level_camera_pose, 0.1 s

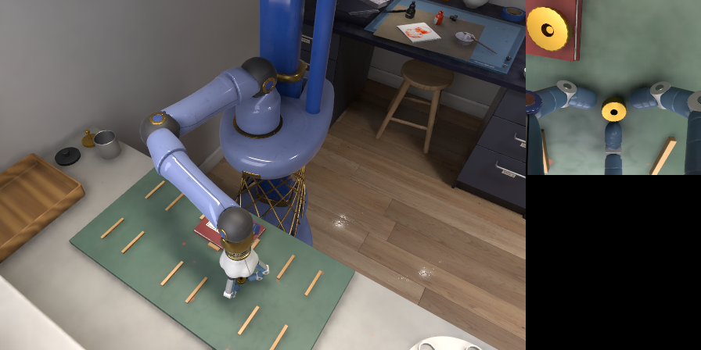R -52 930 464, 1 100 0, 58 -1 -82, 36, tips 0 -26 133, 22 13 132, -23 13 133. Base. Camera 949, 0 75 66, 100 0 0
R487733366501600500558499418036t500500500i500500500m500500500 B500500500

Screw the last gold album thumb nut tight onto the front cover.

R487733366501600500558499418035t500502500m501499500
